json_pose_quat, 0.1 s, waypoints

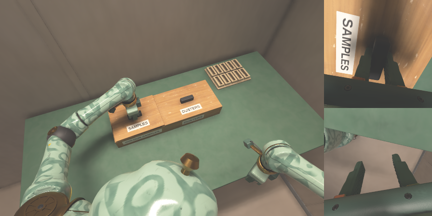R 328 -312 128, 1 -1 -100, 83 -56 1, 50. L 528 217 94, 1 -1 -100, 87 50 0, 22. Base. Camera 103 -28 870, 53 13 -84, 18 -98 -4
{"right": {"position": [0.328, -0.312, 0.128], "rotation": [0.005, 0.884, 0.468, 0.002], "gripper": 0.050}, "left": {"position": [0.528, 0.217, 0.094], "rotation": [0.009, 0.502, 0.865, -0.003], "gripper": 0.022}, "base": [0.000, 0.000, 0.000]}

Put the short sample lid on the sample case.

{"left": {"position": [0.527, 0.218, 0.089], "rotation": [0.005, 0.502, 0.865, 0.001], "gripper": 0.011}}
